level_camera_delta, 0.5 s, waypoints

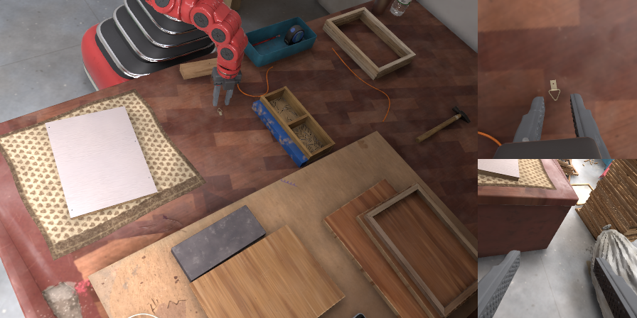R -536 843 1091, -2 55 -83, -94 -28 -16, 80. L 129 984 848, 1 100 -1, -97 1 -24, 28. Camera 1042, 16 83 54, 98 -19 0

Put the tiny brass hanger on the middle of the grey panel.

R500500500 L503547505501496501500
